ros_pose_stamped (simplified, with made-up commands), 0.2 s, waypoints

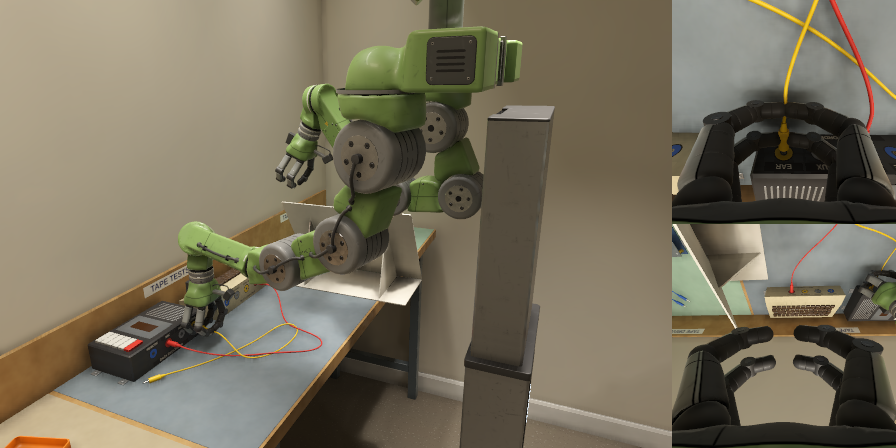R 501 -230 356, 42 -3 -90, 1 100 -3, 20, tips 18 -18 131, 18 18 131, -18 18 131, -18 -17 131. L 590 75 27, 2 0 -100, 0 100 0, 0, tips 19 6 129, 18 -5 129, -18 -10 129, -18 10 129. Base. Camera -179 914 660, 41 -86 -31, -91 -42 -2
right_pose: {position: {x: 0.5012, y: -0.2297, z: 0.3558}, orientation: {x: 0.000, y: 0.976, z: -0.015, w: 0.218}}
right_gripper: {position: 0.0196}
right_thumb: {thumb_x: 0.0181, thumb_y: -0.0178, thumb_z: 0.1308}
right_index: {index_x: 0.0184, index_y: 0.0178, index_z: 0.1307}
right_middle: {middle_x: -0.0184, middle_y: 0.0176, middle_z: 0.1307}
right_ring: {ring_x: -0.0184, ring_y: -0.0175, ring_z: 0.1307}
left_pose: {position: {x: 0.5896, y: 0.0747, z: 0.0266}, orientation: {x: 0.002, y: 1.000, z: 0.001, w: 0.011}}
left_gripper: {position: 0.0000}
left_thumb: {thumb_x: 0.0186, thumb_y: 0.0058, thumb_z: 0.1293}
left_index: {index_x: 0.0184, index_y: -0.0052, index_z: 0.1294}
left_middle: {middle_x: -0.0184, middle_y: -0.0101, middle_z: 0.1289}
left_ring: {ring_x: -0.0184, ring_y: 0.0105, ring_z: 0.1288}
base: {forward: 0.0000, left: 0.0000, turn_left: 0.000}

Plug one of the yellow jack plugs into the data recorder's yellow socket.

right_pose: {position: {x: 0.5028, y: -0.2293, z: 0.3555}, orientation: {x: -0.001, y: 0.976, z: -0.015, w: 0.216}}
right_thumb: {thumb_x: 0.0181, thumb_y: -0.0179, thumb_z: 0.1308}
right_index: {index_x: 0.0184, index_y: 0.0183, index_z: 0.1309}
right_middle: {middle_x: -0.0184, middle_y: 0.0172, middle_z: 0.1309}
right_ring: {ring_x: -0.0184, ring_y: -0.0168, ring_z: 0.1306}
left_pose: {position: {x: 0.6020, y: 0.0752, z: 0.0274}, orientation: {x: 0.007, y: 1.000, z: 0.002, w: 0.008}}
left_thumb: {thumb_x: 0.0187, thumb_y: -0.0121, thumb_z: 0.1144}
left_index: {index_x: 0.0184, index_y: 0.0220, index_z: 0.1055}
left_middle: {middle_x: -0.0184, middle_y: 0.0167, middle_z: 0.1089}
left_ring: {ring_x: -0.0184, ring_y: -0.0166, ring_z: 0.1086}
base: {forward: -0.0001, left: -0.0001, turn_left: 0.000}
